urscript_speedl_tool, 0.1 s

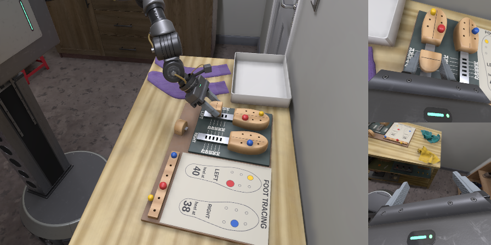R -678 381 232, 80 58 -16, 6 -34 -94, 110. L 96 673 752, 71 68 -18, -25 0 -97, 47. Base. Camera 1558, -2 70 71, 100 3 0

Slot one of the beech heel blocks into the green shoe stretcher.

speedl(in_tool([0.000, 0.000, 0.000, 0.00, 0.00, 0.00]), a=5) # right
rq_move(0) # right
speedl(in_tool([-0.019, 0.004, 0.010, 0.00, 0.00, 0.00]), a=5) # left
rq_move(167) # left
set_base([0.000, 0.000, 0.00])
